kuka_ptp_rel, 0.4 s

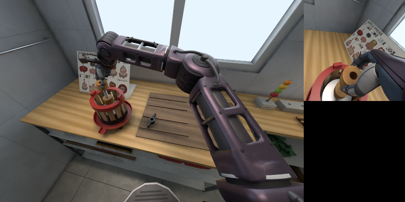R joints 104 -1 -87 70 89 -60 51, 526 211 261, -16 25 -95, 87 50 -2, 40, tips 12 12 105, 20 65 105, 5 65 105, -8 35 48, -18 34 44. Torso joints 602. Base. Camera 133 -3 526, 71 -3 -70, -4 -100 0

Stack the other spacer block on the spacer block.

PTP_REL {A1 -0.84, A2 0.16, A3 -0.54, A4 0.96, A5 -1.07, A6 0.74, A7 0.91}
GRIP(25.6)
